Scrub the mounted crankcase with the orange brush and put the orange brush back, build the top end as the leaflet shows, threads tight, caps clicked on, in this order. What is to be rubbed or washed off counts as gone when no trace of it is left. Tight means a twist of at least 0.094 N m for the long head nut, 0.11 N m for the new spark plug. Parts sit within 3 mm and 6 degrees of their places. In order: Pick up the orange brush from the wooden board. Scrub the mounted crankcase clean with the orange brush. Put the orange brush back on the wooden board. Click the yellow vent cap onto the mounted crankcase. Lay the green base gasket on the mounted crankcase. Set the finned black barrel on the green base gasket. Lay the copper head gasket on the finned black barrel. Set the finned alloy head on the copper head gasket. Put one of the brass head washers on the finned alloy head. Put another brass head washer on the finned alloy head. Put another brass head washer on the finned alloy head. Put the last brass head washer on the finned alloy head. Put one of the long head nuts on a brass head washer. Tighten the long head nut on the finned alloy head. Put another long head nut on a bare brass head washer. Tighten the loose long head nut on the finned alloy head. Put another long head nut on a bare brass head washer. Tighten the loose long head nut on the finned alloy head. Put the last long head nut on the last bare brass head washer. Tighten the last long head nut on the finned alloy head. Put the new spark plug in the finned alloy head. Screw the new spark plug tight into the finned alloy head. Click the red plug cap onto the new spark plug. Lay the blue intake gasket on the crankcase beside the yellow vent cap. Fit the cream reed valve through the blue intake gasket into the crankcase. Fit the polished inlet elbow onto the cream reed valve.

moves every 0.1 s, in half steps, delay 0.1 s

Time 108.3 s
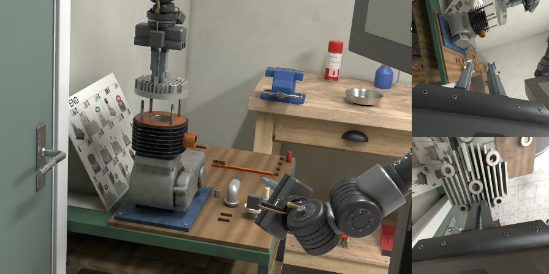C518 R479594641500600499598500478006e520509688 L536627568466509594547415525030e616573519

hold
hold
hold
R503494503
hold
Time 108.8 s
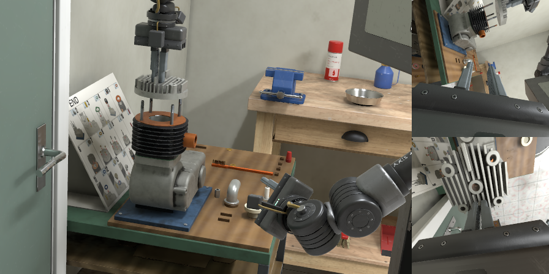C518 R479594641500600499598500478006e520509688 L536627568466509594547415525030e616573519

hold
R503494503
hold
hold
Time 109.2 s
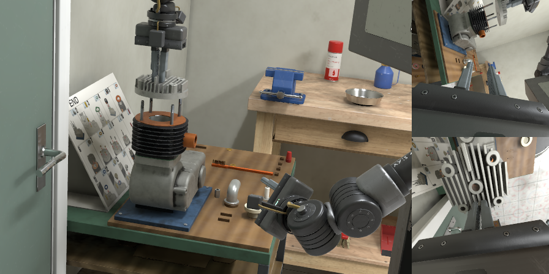C518 R479594642499600499598500478006e519509688 L536627568466509594547415525030e616573519

R504504500506500498500
R504514500509500496500
R506522500
R504520500
